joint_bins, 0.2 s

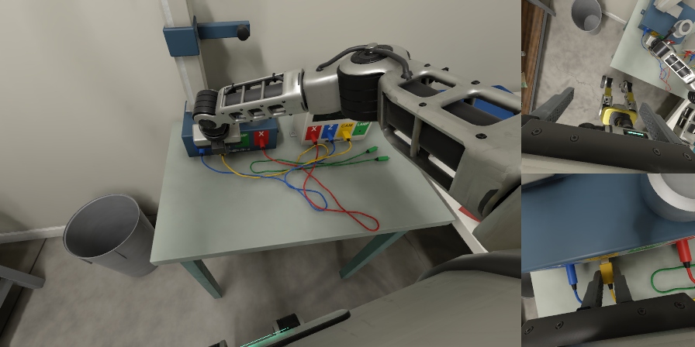R joints 80 11 -107 68 65 -63 78, 574 -55 54, 37 -6 -93, -17 -99 0, 18. L joints 166 20 -136 66 154 -115 30, 357 189 607, 0 0 -100, 0 -100 0, 110. Torso joints 432. Base. Head -18 52. Camera 111 -23 518, 59 -19 -79, -31 -95 0

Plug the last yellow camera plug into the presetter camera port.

127 127 129 124 129 129 124 0 128 128 128 128 128 128 128 255 128 128 128 128 128 128
